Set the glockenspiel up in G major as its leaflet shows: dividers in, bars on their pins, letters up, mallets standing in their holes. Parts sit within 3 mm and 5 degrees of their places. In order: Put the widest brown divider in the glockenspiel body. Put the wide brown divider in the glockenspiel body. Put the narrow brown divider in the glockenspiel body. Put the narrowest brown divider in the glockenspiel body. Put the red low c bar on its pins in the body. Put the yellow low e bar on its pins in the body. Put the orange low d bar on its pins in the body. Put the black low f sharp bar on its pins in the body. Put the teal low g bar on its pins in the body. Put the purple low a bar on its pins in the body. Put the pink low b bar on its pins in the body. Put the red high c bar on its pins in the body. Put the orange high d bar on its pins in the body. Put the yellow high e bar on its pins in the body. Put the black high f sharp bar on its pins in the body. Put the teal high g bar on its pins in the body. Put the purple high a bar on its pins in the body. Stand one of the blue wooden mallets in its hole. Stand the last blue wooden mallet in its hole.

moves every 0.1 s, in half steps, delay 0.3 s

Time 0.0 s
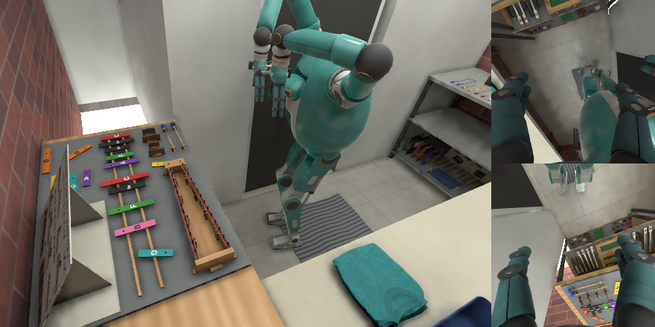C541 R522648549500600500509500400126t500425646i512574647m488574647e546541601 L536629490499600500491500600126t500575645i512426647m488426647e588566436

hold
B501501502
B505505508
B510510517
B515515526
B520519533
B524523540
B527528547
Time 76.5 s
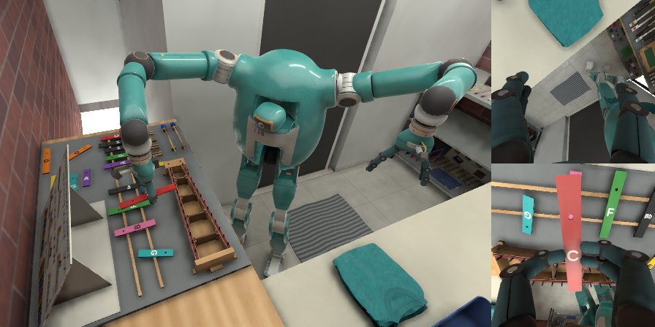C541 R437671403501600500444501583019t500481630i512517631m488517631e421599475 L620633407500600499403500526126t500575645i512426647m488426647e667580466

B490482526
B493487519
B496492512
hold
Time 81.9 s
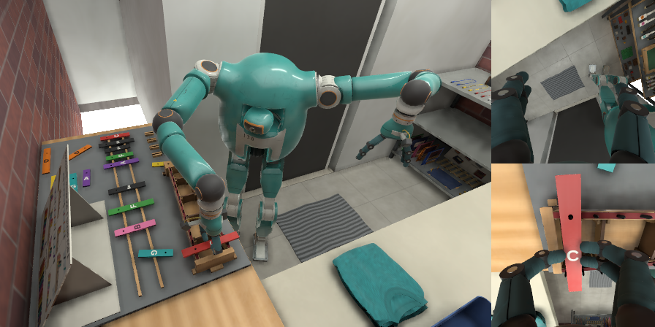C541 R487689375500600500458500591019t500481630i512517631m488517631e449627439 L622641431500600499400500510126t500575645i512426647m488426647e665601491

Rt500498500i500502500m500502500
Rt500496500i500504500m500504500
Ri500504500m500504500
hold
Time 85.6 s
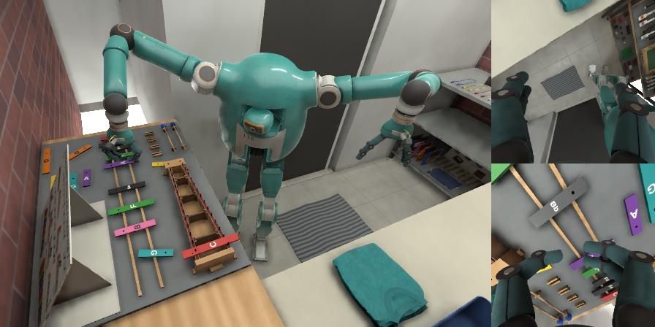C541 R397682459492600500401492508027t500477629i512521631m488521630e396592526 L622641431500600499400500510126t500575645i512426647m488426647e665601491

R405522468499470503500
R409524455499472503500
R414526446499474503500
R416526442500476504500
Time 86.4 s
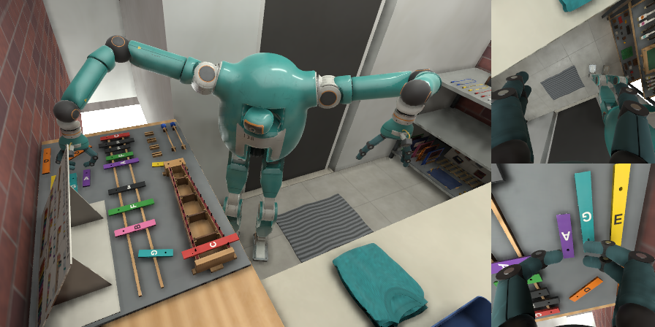C541 R356691452490599497406490467027t500477629i512521631m488521630e392602515 L622641431500600499400500510126t500575645i512426647m488426647e665600491

R472522481
R485512488
R493506495
R496502497500500500500
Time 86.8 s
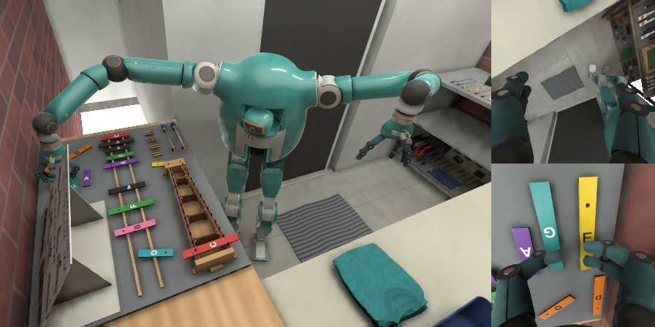C541 R343697443490599495409489460027t500477629i512521631m488521630e391614502 L622641431500600499400500510126t500575645i512426647m488426647e665600491

hold
hold
hold
hold
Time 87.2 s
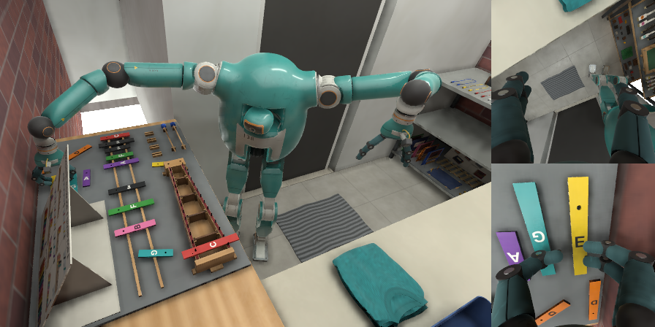C541 R340699441489599495409488461027t500477629i512521631m488521630e391617499 L622641431500600499400500510126t500575645i512426647m488426647e665600491

R496504497
R491510496501498502500
R487518493
R485522492
R491520496
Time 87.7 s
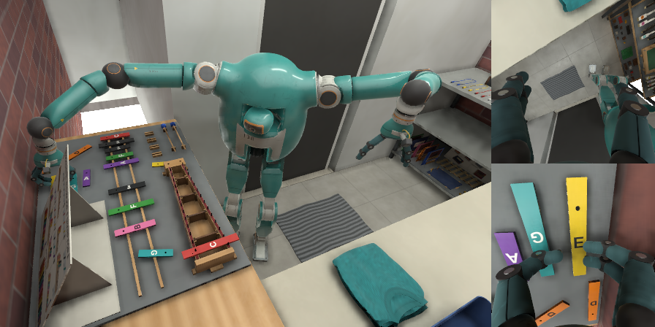C541 R340700441489599495409488460027t500477629i512521631m488521630e391618499 L622641431500600499400500510126t500575645i512426647m488426647e664600491

R496514500
hold
hold
Rt500500501
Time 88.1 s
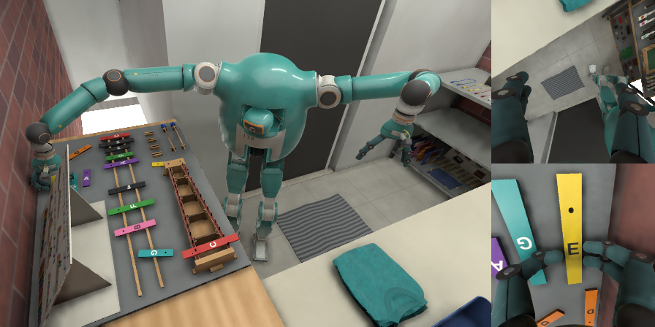C541 R338704439489599495409488459027t500478629i512521631m488521630e392623495 L622641431500600499400500510126t500575645i512426647m488426647e664600491

Rt500505500i500494499m500495500
hold
Rt500504500
R499500498498500501500t500498500i500498500m500495500
Rt500500499i500498499m500499499
Rt500504498i500496498m500497498
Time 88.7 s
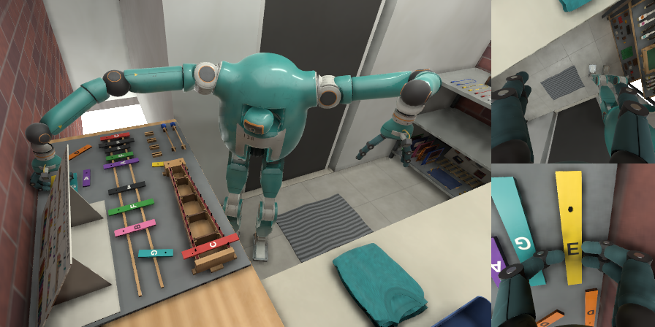C541 R337704440489599496409488460020t500481629i512518631m488518630e392623494 L622641431500600499400500510126t500575645i512426647m488426647e664600491

Rt500508496i500494497m500495497
hold
R500498500t500509496i500493497m500493497
R500496500
R500490500i500492497
R501482502
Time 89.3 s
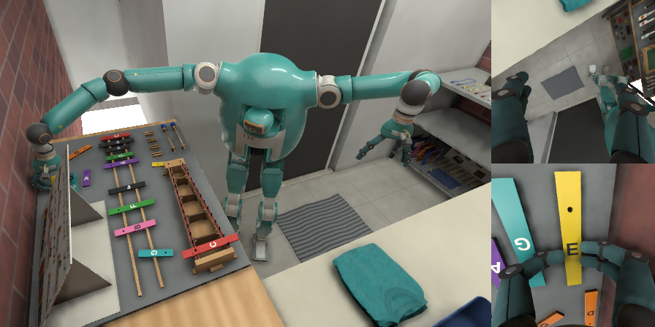C541 R337704439489599495409487460019t500481629i512517631m488517630e392623495 L622641431500600499400500510126t500575645i512426647m488426647e664600491

R510474506
R523470515
R541464528
R559456540
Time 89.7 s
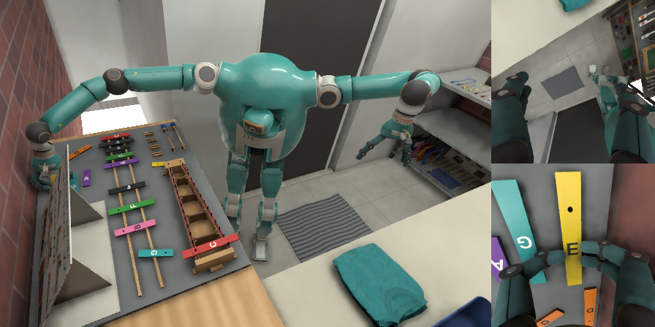C541 R337702439489599495409487460019t500481629i512517631m488517631e392621496 L622641431500600499400500510126t500575645i512426647m488426647e664600491

R571454547502504499500
R578458547501510497500
R584466549501518497500
R586472550501524497500
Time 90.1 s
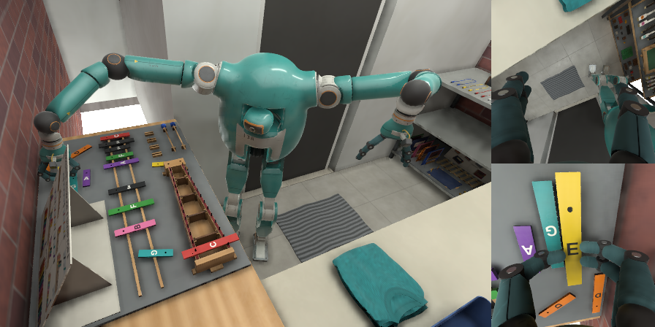C541 R346694445488599495409487460019t500481629i512517631m488517631e391610507 L622641431500600499400500510126t500575645i512426647m488426647e664600491

R588476549501526497500e518458556
R590476548502528495500
R594478539502530495500
R597480527503532496500
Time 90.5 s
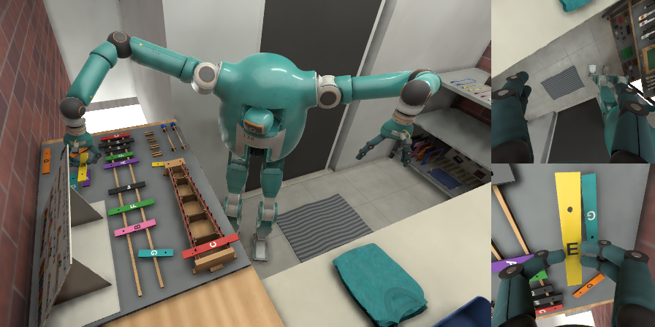C541 R364687456488599496405488471019t500481629i512517631m488517631e394596522 L622641431500600499400500510126t500575645i512426647m488426647e664600491

R599484510500534496500
R598488490500534496500
R594492469500532496500
R589496450500530496500
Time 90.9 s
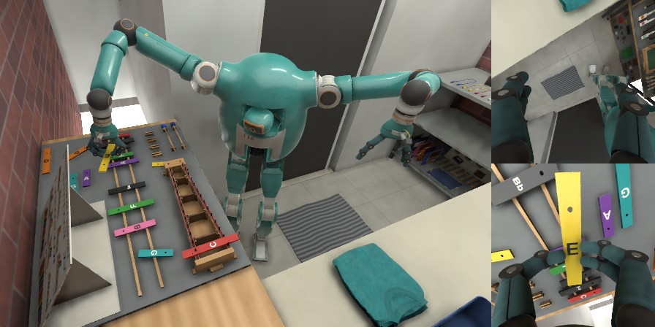C541 R385682464490599499401490493019t500481629i512517631m488517631e398589531 L622641431500600499400500510126t500575645i512426647m488426647e664600491

R583498439500530496500
R578502433501530497500
R575502432499528498500
R576502429498528496500
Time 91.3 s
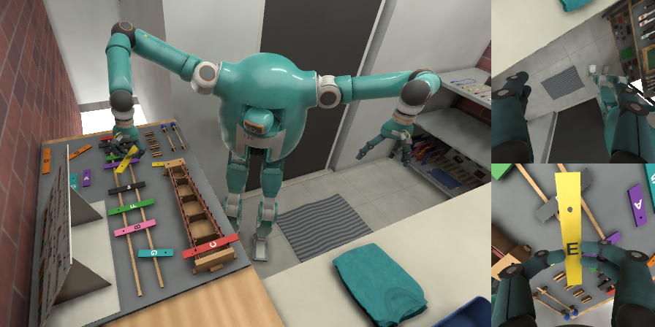C541 R406680458492600501402492517019t500481629i512517631m488517631e395592525 L622641431500600499400500510126t500575645i512426647m488426647e664600491

R576500429498528496500e502550404
R577502431498528496500e512544406
R577502431496528497500e520540409
R577502431499528498500e528540407
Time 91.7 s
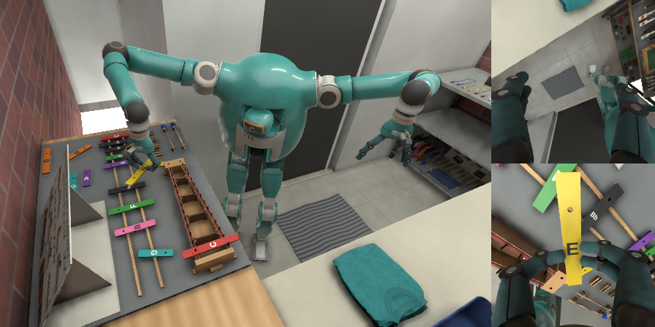C541 R423680443495600502408494538019t500481629i512517631m488517631e392605506 L622641431500600499400500510126t500575645i512426647m488426647e664600491

R576500429499528498500e537534409
R577502431498528496500
R577502431496528497500
R577502431497528499500
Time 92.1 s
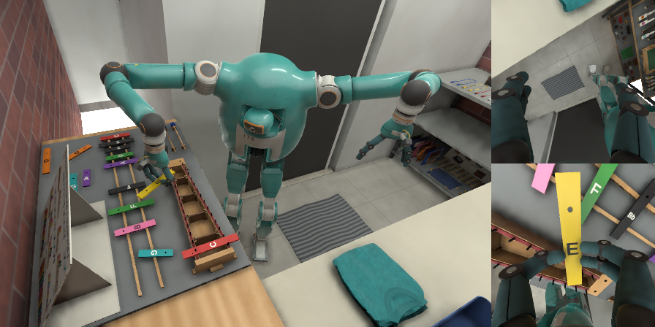C541 R440681428497600503418496557019t500481629i512517631m488517631e396614485 L622641431500600499400500510126t500575645i512426647m488426647e664600491

R578504433497526499500
R578506433496526497500
R577508436498526496500
R574510437497526499500
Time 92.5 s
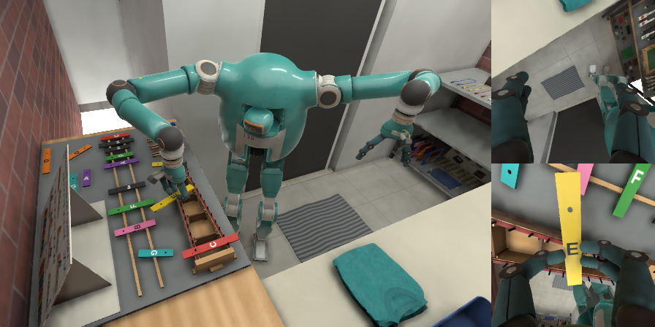C541 R457681412498600502432497573019t500481629i512517631m488517631e407621466 L622641431500600499400500510126t500575645i512426647m488426647e664600491

R565510446497524499500
R551508458497518499500
R536506470497512499500
R524504481497508499500
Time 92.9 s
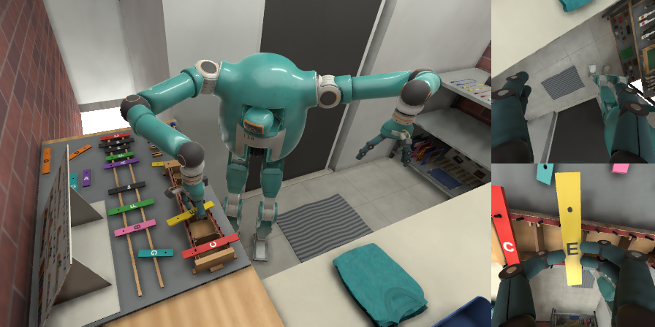C541 R474683398499600501448498585019t500481629i512517631m488517631e423625452 L622641431500600499400500510126t500575645i512426647m488426647e664600491

R515502490
R506502495499502498500
R504502498
R502500499500502500500
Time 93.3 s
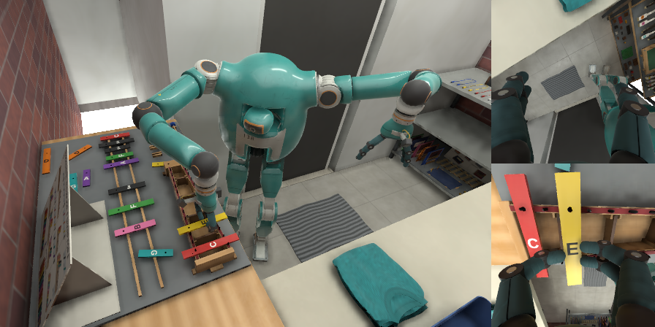C541 R483685391500600500457500590019t500481629i512517631m488517631e432626446 L622641431500600499400500510126t500575645i512426647m488426647e664600491

hold
hold
hold
hold
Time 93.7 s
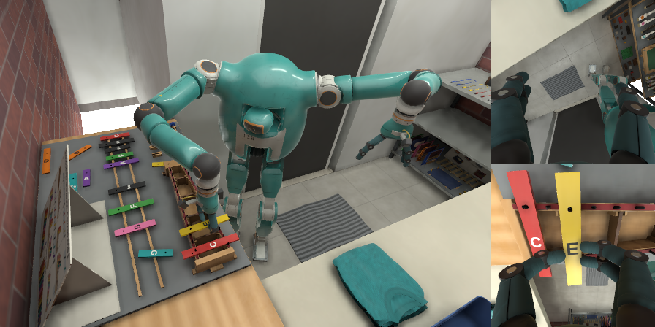C541 R484685390500600500458500591019t500481629i512517631m488517631e433627446 L622641431500600499400500510126t500575645i512426647m488426647e664600491

R498502501
R498502501499500503500
R498504501
R500504500497498504500
R500510500
R500512500499500503500
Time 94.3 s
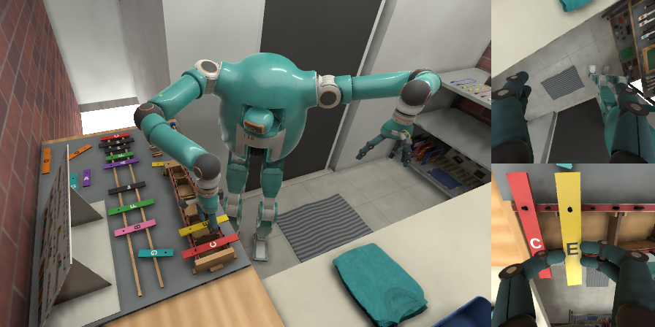C541 R483685390499600500459500591019t500481629i512517631m488517631e433627446 L622641431500600499400500510126t500575645i512426647m488426647e664600491

R498516501
R500516500
R500516500
R500512500t500506497i500494496m500494497
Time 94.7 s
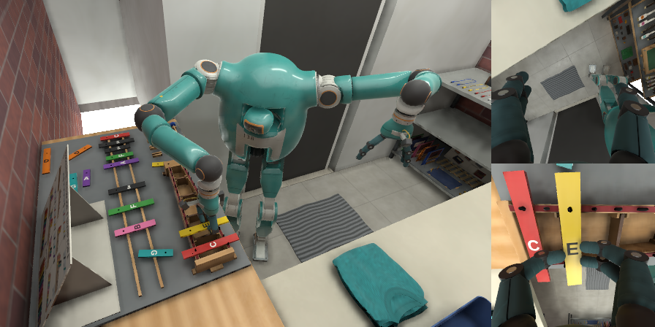C541 R483688390497600499458500591019t500481629i512517631m488517631e433627445 L622641431500600499400500510126t500575645i512426647m488426647e664600491

R500506500t500502499i500498499m500498499
R500502500t500499500i500501500m500501500
Rt500498500i500503500m500503500
Rt500496500i500504500m500504500
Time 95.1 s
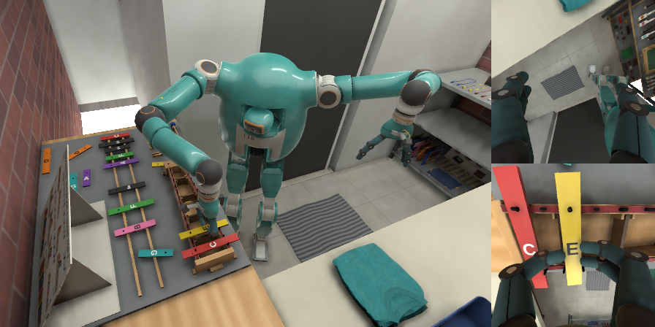C541 R483691390497600499458500591019t500481629i512517631m488517631e434629445 L622641431500600499400500510126t500575645i512426647m488426647e664600491

Rt500497500i500504500m500504500
hold
hold
R500498500
